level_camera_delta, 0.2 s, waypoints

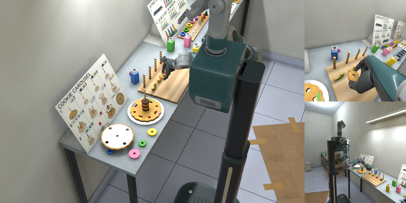R 32 1409 1567, -35 93 -6, -19 -1 98, 18, tips 15 23 124, 15 69 125, 7 45 63, -10 42 57, -22 41 52. Base. Camera 1530, -2 72 70, 100 2 0

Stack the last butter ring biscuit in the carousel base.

R479478455499495500485t501517496i502483496m500500500r500501499l500500499
